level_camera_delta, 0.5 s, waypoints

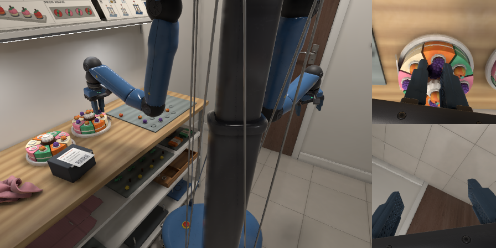R 632 508 1008, 28 93 23, -96 29 -1, 94. L -423 479 946, -11 99 7, -65 -2 -76, 21. Base. Camera 603, 0 51 86, 100 0 0

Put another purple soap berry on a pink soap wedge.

R500499500 L400510410501501492496 B500500500
